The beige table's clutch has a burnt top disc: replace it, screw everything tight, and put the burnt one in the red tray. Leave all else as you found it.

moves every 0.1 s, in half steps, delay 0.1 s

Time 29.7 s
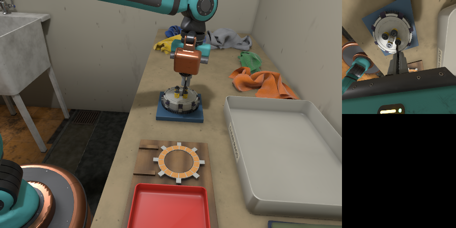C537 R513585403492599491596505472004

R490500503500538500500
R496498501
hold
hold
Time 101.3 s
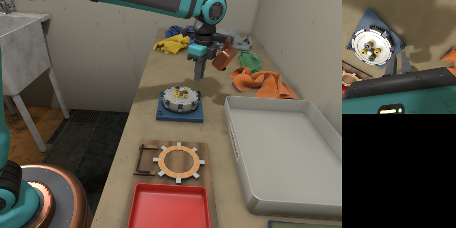C537 R527590424500600500567500574013

R466500455500640500500
R466500454500640500500
R467500456500640500500
R466500456498640500500
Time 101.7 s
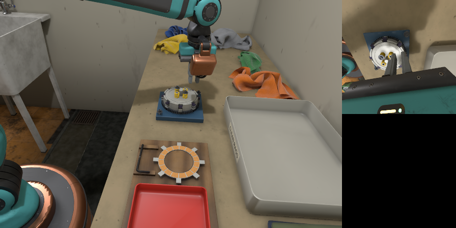C537 R521590416500600500600500491013

R467502458498636500500
R470502461498624501500
R478500471500586500500
R489498486501546501500
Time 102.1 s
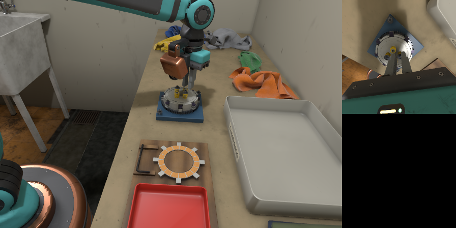C537 R516591409500600500565500424013

hold
R498498499
hold
hold
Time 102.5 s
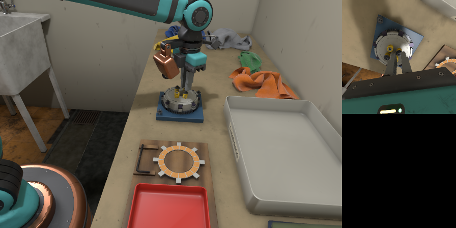C537 R515591407500600501555501416013

hold
R498502499
R498508499498498499500
R497512501
R497512501
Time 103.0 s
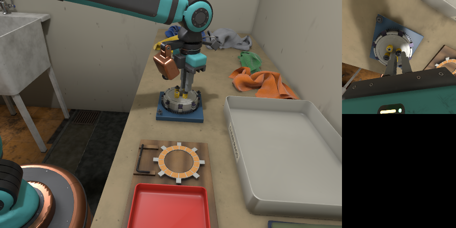C537 R515592407500600500555500417013

R497508501
R500506500500494500487
R500502500500456500500
R500500500500412500500
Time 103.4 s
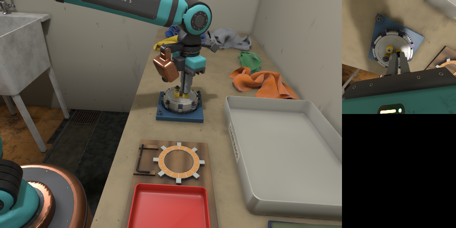C537 R515593407500600500560500420008

R500500500500378500500
R500500500501364499500
R500500500502362499500
R498500501502360499500
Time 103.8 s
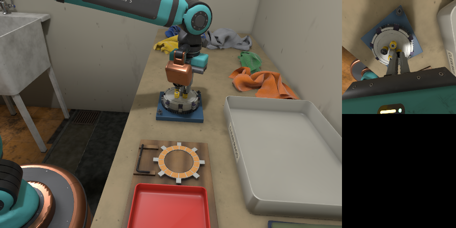C537 R515593407500600500598500482008

R498500500500362500500
R498500500500360500500
R498500500500360500500
R498500499501360498500
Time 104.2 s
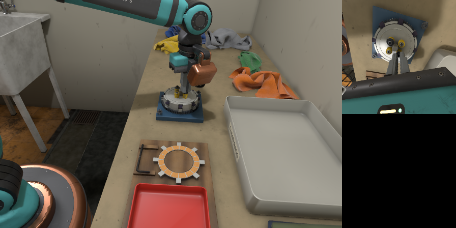C537 R515593407500600500581501559008

R497500500501362498500
R497500500501362499500
R497500499500360500500
R498500501500360500500
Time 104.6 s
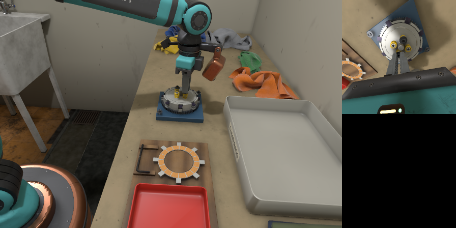C537 R515593407500600500524500597008

R498500500500360500500
R498500500500362500500
R498500499500362500500
R498500499500360500500
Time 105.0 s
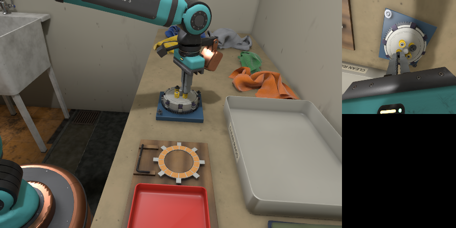C537 R515593408501600500438501578008

R498500499500360500500
R499500498500360500500
R497500499500362500500
R498500499500362500500
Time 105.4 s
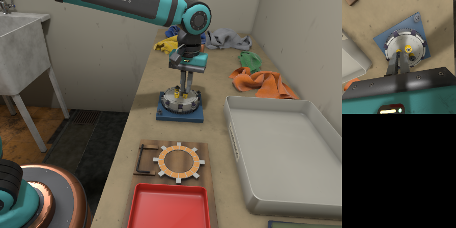C537 R515593408501600500402501519008

R498500498500360500500
R498500498500360502500
R498500499497360501500
R498500499498362499500
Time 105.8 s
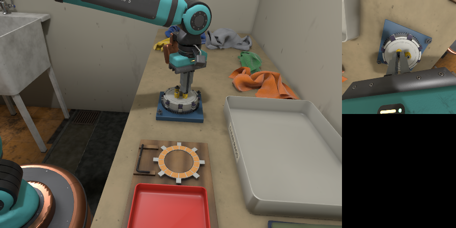C537 R515593408500600501419500442008

R499500499500360500500
R499500498500360500500
R499500498500380500500
R500500498500424500500
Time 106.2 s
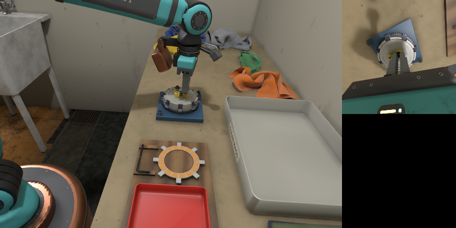C537 R515593408500600500486500401008

hold
hold
hold
hold
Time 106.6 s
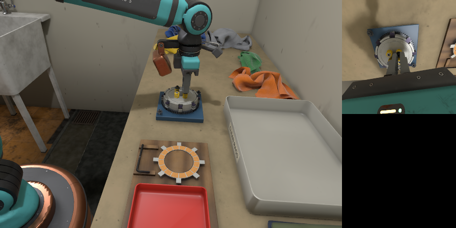C537 R515593408500600500509500400008

R498498500
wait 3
R500500500500544500510
R500500500500590500506
R500500500498626500500
R498500498500636500500
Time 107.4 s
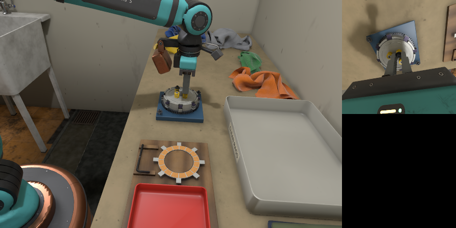C537 R515593408500600500480500402014

R497498499500638500500
R497498499500638500500
R499498498500638500500
R498498499500638500500
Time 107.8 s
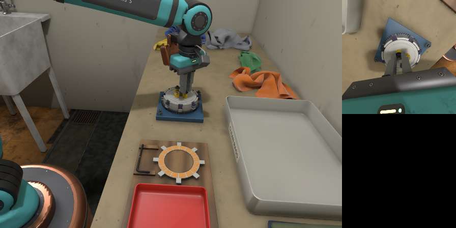C537 R515594408500600500415500447014

R498498499500638500500
R498496499500638500500
R498498500500640500500
R498498500500640498500
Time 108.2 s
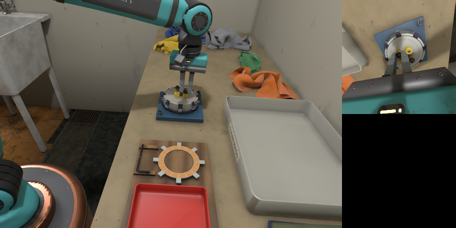C537 R515594407499600500403499525014

R498498501499638498500
R497496499499638498500
R499496499500638500500
R498498499500638500500
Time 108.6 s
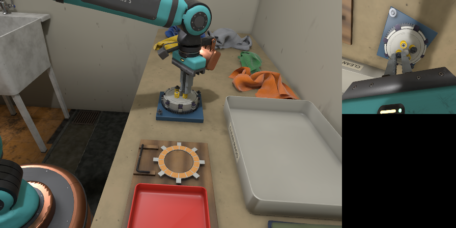C537 R515594408500600500452500588014

R498498499500638500500
R498498500500638500500
R498498500500638500500
R498498500500638500500
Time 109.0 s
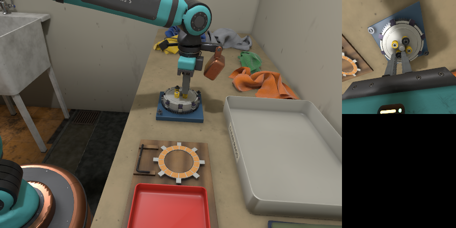C537 R515594407500600500531500595014

R498498501500638500500
R498496501498640501500
R499496499499640501500
R498498499500638500500
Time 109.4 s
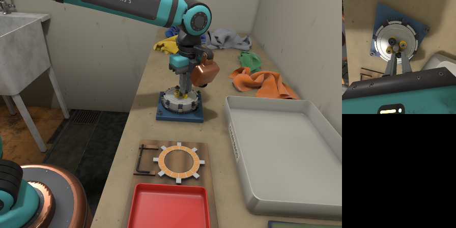C537 R515593408500600500590500543014

R498498499500634500500
R498498500500624500500
R498498500500562500500
R500498500500480500486
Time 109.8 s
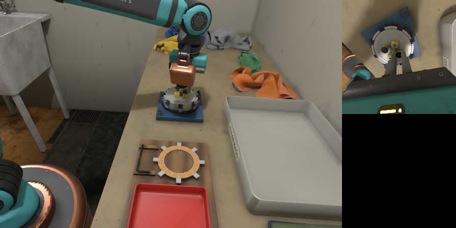C537 R515594408500600500594500465014

R499498498500410500500
R497496499500376500500
R498498498500364500500
R498498500500362500500
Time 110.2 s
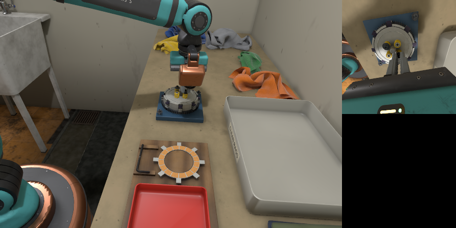C537 R515594408500600500597500524008

R498498500500360500500
R498498499500362500500
R498498499501362498500
R499498498502362499500
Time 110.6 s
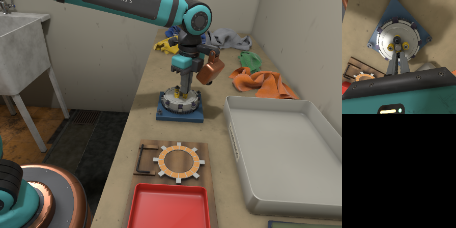C537 R515594408500600500558501582008

R499498498502362499500
R499498498500360500500
R500498500500360500500
R498498500500362500500
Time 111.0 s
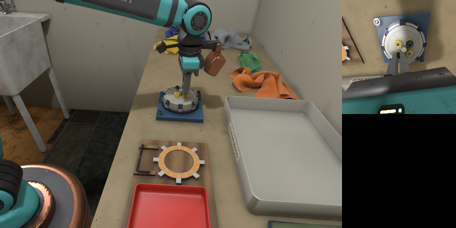C537 R515593408500600500470500595008

R498498499500362500500
R498498499500362500500
R498498499502362501500
R499498498501362502500
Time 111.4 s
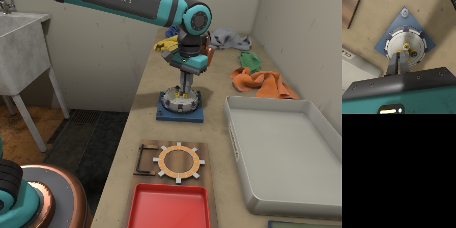C537 R515593407500600499415500553008

R500498500500362500500
R498498501500360500500
R498498500500360500500
R498498500500362500500
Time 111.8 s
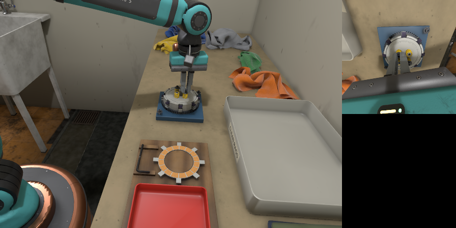C537 R515593407500600500406500465008

R498498499500362500500
R498498499500362500500
R499498499500362500500
R497498499500362500500
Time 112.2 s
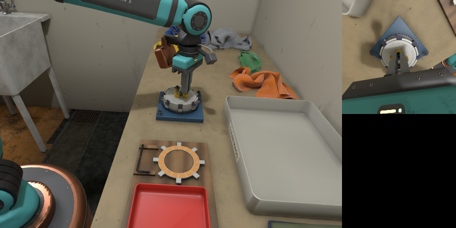C537 R515593407500600500461500408008

R497498499500390500500
R498498500500432500500
hold
hold
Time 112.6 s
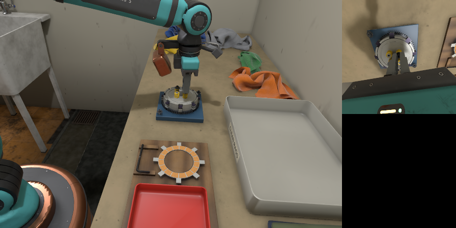C537 R515593408500600500510500400008

hold
R498498500500508500510
R498498500500546500506
R498498500500590500500
